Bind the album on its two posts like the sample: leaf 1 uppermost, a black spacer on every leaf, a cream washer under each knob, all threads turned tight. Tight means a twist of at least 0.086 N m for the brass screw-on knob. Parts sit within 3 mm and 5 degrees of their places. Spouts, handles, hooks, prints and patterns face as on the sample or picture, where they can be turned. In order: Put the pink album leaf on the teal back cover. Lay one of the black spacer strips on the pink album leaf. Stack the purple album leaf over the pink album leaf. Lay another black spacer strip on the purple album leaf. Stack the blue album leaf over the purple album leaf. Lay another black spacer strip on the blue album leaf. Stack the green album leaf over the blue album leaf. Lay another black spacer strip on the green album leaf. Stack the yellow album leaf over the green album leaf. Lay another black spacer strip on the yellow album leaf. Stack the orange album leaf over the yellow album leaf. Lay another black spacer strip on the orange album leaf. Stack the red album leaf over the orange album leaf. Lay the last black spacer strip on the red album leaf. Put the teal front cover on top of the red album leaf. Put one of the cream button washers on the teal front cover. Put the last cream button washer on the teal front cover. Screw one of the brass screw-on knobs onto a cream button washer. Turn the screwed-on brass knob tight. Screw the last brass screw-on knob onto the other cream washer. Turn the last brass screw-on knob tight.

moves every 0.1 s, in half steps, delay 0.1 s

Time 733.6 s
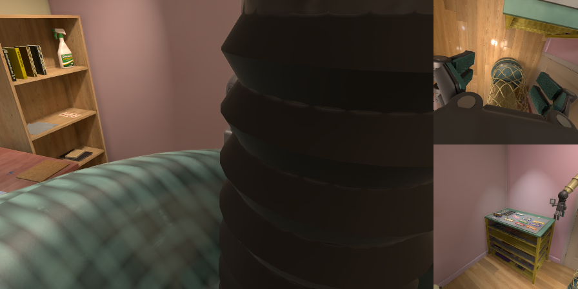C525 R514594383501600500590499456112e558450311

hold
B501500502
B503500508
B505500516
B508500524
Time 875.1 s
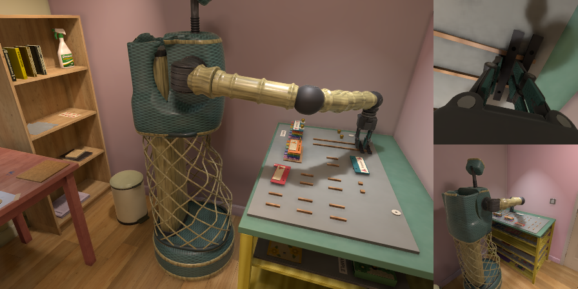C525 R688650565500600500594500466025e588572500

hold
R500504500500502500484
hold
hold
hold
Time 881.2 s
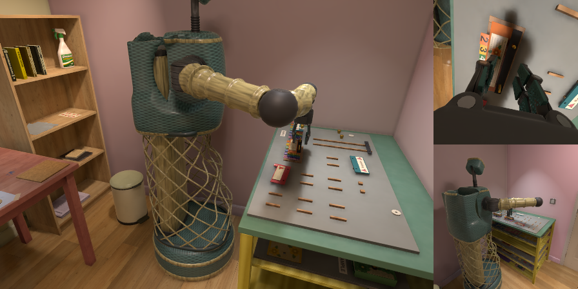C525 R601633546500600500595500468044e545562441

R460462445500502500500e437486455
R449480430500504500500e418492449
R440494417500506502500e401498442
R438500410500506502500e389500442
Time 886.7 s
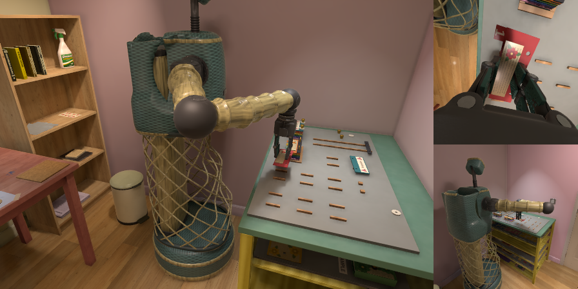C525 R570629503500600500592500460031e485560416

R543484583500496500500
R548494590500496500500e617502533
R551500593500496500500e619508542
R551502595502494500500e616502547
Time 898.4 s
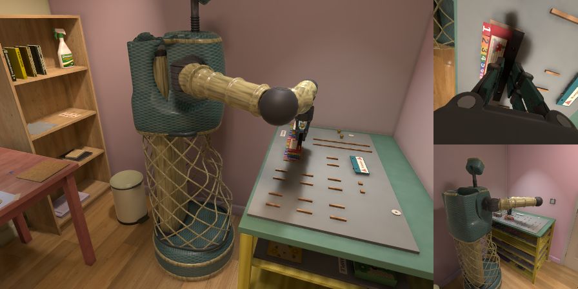C525 R602631547500600500594500467017e545561441

hold
R500506502
R501512502500498500500
R502518500
R500520500
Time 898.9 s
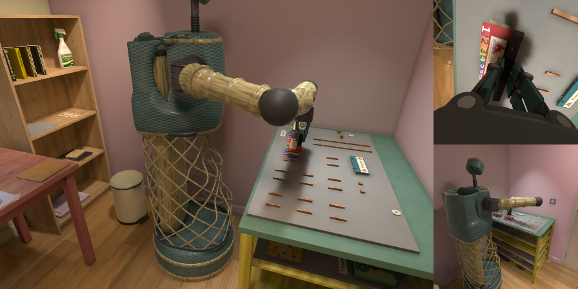C525 R602633548500600500595500468017e546561441

R500522500
R500520500e498518500
R500514500e498516500
R500506500e500502500
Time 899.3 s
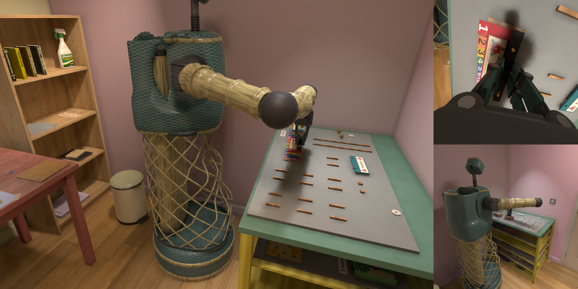C525 R602637548500600500595500468017e546564442

hold
hold
hold
hold
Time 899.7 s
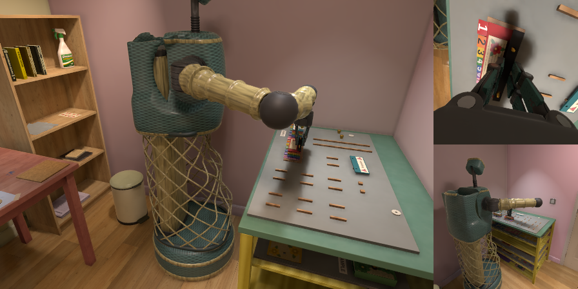C525 R602638547500600500595500468017e546564441

R500500502500500500540
R500500502500500500540
R500500500500500500540
R500500500500500500526
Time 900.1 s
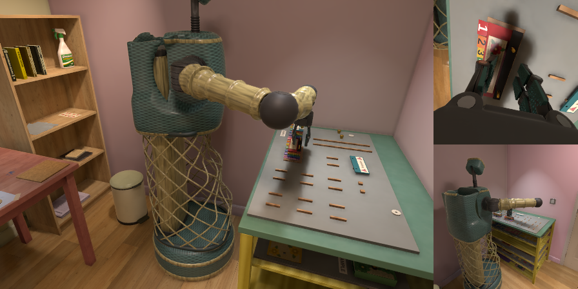C525 R602638548500600500595500468044e546564442

hold
hold
R500492500
R502480500
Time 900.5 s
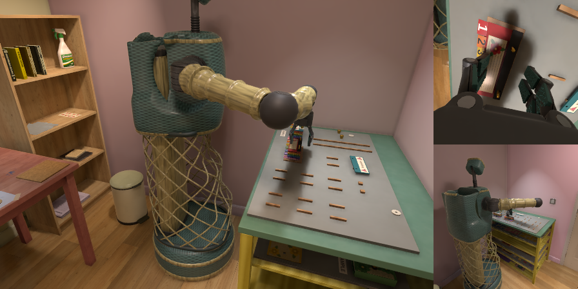C525 R602638547500600500595500468070e546564441

R509464496500504500500
R523452491500510500500e499480498
R537454482500526500500e500486500
R549468475500546502500e504490501
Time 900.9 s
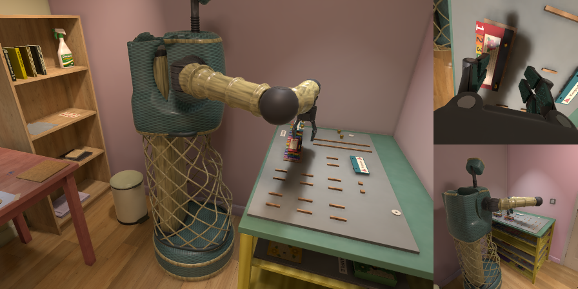C525 R606629546500600500593500462070e546560441

R554484472500560500500e505494503
R551494476500570500500e505498503
R545498478500574500500e507502506
R542500480500574500500e505502503
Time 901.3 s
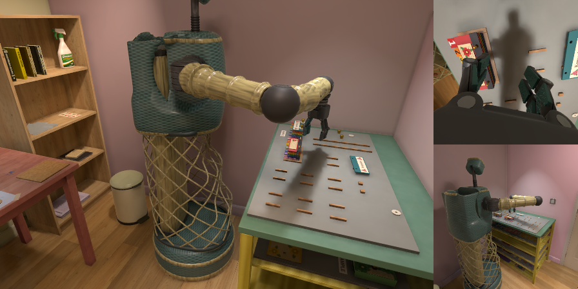C525 R617626540500600500565501424070e546559442

R542500480500574500500e505500503
R542500480500576500500e507500506
R540500479498576500500e509500506
R540500479498574500500e509500506
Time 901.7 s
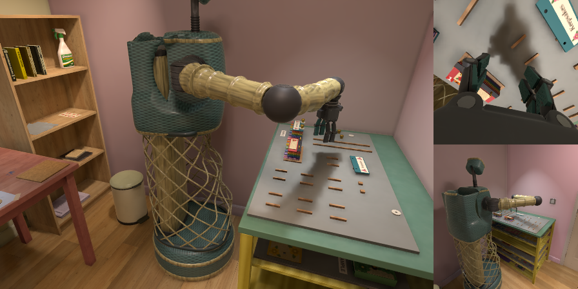C525 R626627536499600501514501401070e548559443

R542498481500574498500e509500506
R542498481500576498500e509500506
R540500479500576500500e510500509
R540500479500574500500e510500509
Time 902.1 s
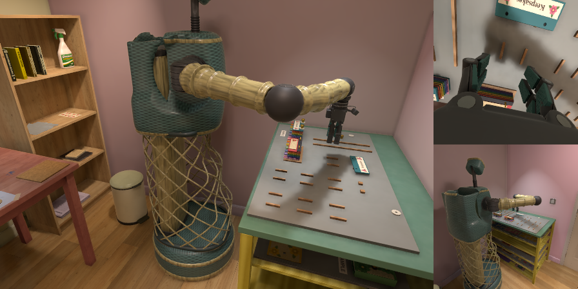C525 R634626532500600500465500406070e550559445

R542498480500574500500e512504511
R542498480498576500500e514502512
R540500481498576500500e512502511
R540500481500574498500e514500512
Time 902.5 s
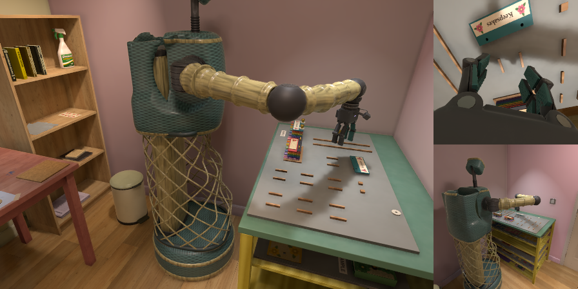C525 R644626526499600500416499446070e553559447

R543502478500574498500e512500511
R545506476500574500500e515504514
R547516477500570500500e517512516
R549528477498562500500e518518519
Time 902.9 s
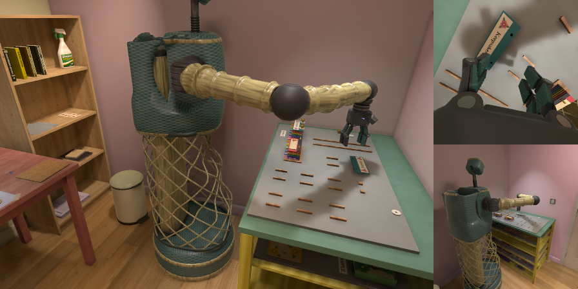C525 R652627522500600500400500492070e556560450

R545544478499546498500
R535562484500526498500
R523560489500512498500
R512546495e503522505
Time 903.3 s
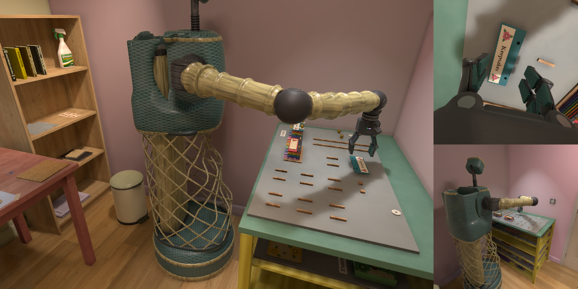C525 R662638517499600500404499528070e560564454

R502526500e503516503
Re500510500
hold
hold
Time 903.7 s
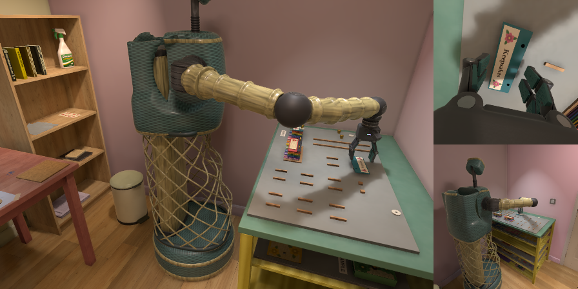C525 R663643517500600500404500528070e560568455

R500500500
hold
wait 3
R500502498500500500496
R499506496
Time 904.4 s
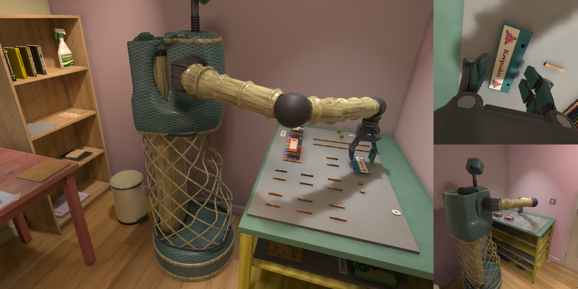C525 R663643517500600500404500528070e560568455

R496514493
R496518493
R498522493
R499522498
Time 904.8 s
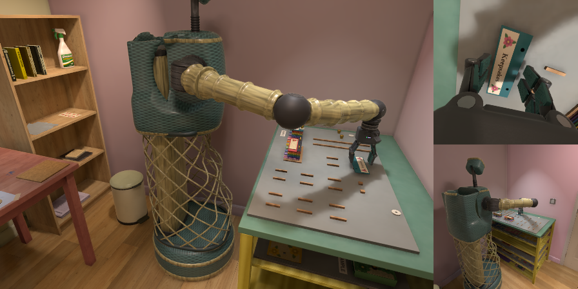C525 R662646515500600500404500528066e559569454

R500518500
R500512502
hold
hold
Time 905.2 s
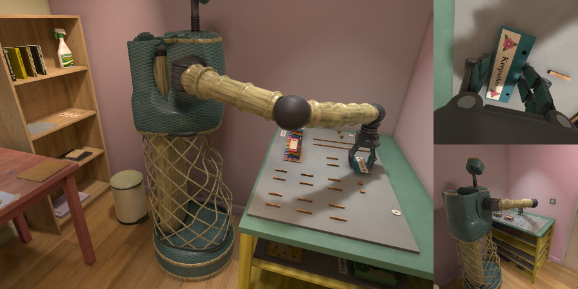C525 R662650515500600500404500528066e560570454

hold
hold
R500500500500500500482
hold
hold
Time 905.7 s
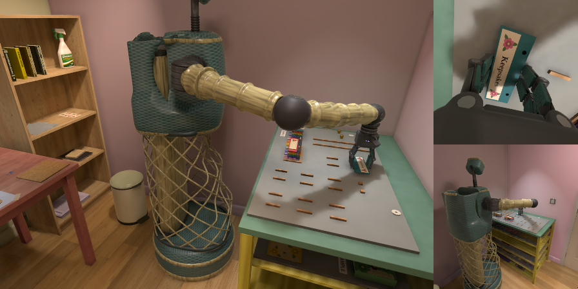C525 R662650515500600500404500528057e559570454

hold
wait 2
R500486502e502498500
R500470502e499494498
R498442501498496500500e499476496
